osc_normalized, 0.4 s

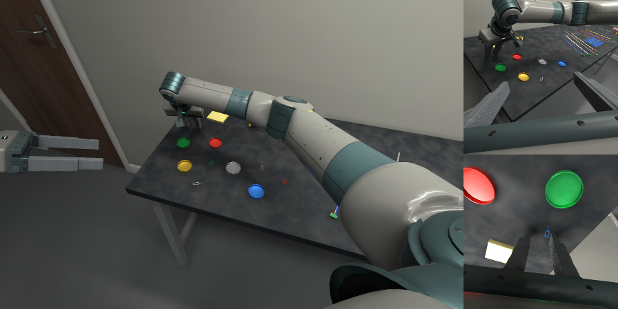R 830 -238 21, 38 -25 -89, 56 83 0, 36. L 610 69 206, -6 -90 -43, -94 -10 33, 128. Camera 128 -38 587, 62 -33 -72, -47 -88 0

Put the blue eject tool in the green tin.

[0.027, 0.014, 0.007, 0.000, 0.000, 0.002, 0.44, 0.002, 0.011, 0.000, 0.000, 0.000, 0.002, -1.00]
